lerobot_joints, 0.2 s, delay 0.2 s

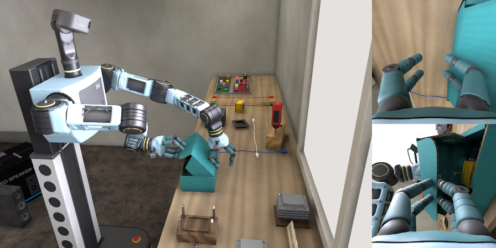R joints 88 -9 -134 106 9 -110 -42, 456 31 142, 100 0 -10, -10 1 -100, 0, tips 18 -8 128, 19 6 132, -19 6 131, -19 -8 129. L joints 74 2 -79 45 63 -76 44, 626 32 83, 22 0 -98, -98 -1 -22, 41, tips 19 27 130, 19 -30 131, -19 -30 131, -19 27 131. Torso joints 651. Base. Camera 692 -1074 776, -17 89 -42, 98 16 -6
{"right_j1.pos": 87.6, "right_j2.pos": -9.2, "right_j3.pos": -134.4, "right_j4.pos": 106.3, "right_j5.pos": 9.1, "right_j6.pos": -110.3, "right_j7.pos": -42.1, "right_grip.pos": 0, "right_thumb_x.pos": 18.2, "right_thumb_y.pos": -7.7, "right_thumb_z.pos": 127.7, "right_index_x.pos": 18.6, "right_index_y.pos": 5.6, "right_index_z.pos": 131.5, "right_middle_x.pos": -18.6, "right_middle_y.pos": 6.2, "right_middle_z.pos": 130.6, "right_ring_x.pos": -18.6, "right_ring_y.pos": -8.3, "right_ring_z.pos": 128.7, "left_j1.pos": 74.1, "left_j2.pos": 1.6, "left_j3.pos": -79.4, "left_j4.pos": 44.6, "left_j5.pos": 63.0, "left_j6.pos": -76.2, "left_j7.pos": 43.9, "left_grip.pos": 36, "left_thumb_x.pos": 18.9, "left_thumb_y.pos": 27.1, "left_thumb_z.pos": 130.4, "left_index_x.pos": 18.6, "left_index_y.pos": -29.8, "left_index_z.pos": 130.8, "left_middle_x.pos": -18.6, "left_middle_y.pos": -29.8, "left_middle_z.pos": 130.9, "left_ring_x.pos": -18.6, "left_ring_y.pos": 27.4, "left_ring_z.pos": 130.5, "t1.pos": 651.1, "forward.pos": 0.0, "left.pos": 0.0, "turn_left.pos": 0.0}

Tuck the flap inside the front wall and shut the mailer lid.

{"right_j1.pos": 90.0, "right_j2.pos": -2.1, "right_j3.pos": -126.8, "right_j4.pos": 110.7, "right_j5.pos": 19.2, "right_j6.pos": -97.7, "right_j7.pos": -48.0, "right_grip.pos": 10, "right_thumb_x.pos": 18.2, "right_thumb_y.pos": -16.7, "right_thumb_z.pos": 128.6, "right_index_x.pos": 18.6, "right_index_y.pos": 16.5, "right_index_z.pos": 131.2, "right_middle_x.pos": -18.6, "right_middle_y.pos": 16.5, "right_middle_z.pos": 130.3, "right_ring_x.pos": -18.6, "right_ring_y.pos": -16.6, "right_ring_z.pos": 129.5, "left_j1.pos": 73.8, "left_j2.pos": 2.0, "left_j3.pos": -79.8, "left_j4.pos": 45.6, "left_j5.pos": 62.6, "left_j6.pos": -75.9, "left_j7.pos": 44.1, "left_grip.pos": 51, "left_thumb_x.pos": 18.2, "left_thumb_y.pos": 43.3, "left_thumb_z.pos": 131.4, "left_index_x.pos": 18.6, "left_index_y.pos": -29.8, "left_index_z.pos": 130.7, "left_middle_x.pos": -18.6, "left_middle_y.pos": -30.7, "left_middle_z.pos": 130.4, "left_ring_x.pos": -18.6, "left_ring_y.pos": 41.6, "left_ring_z.pos": 131.5, "t1.pos": 650.2, "forward.pos": 0.0, "left.pos": 0.2, "turn_left.pos": 0.0}
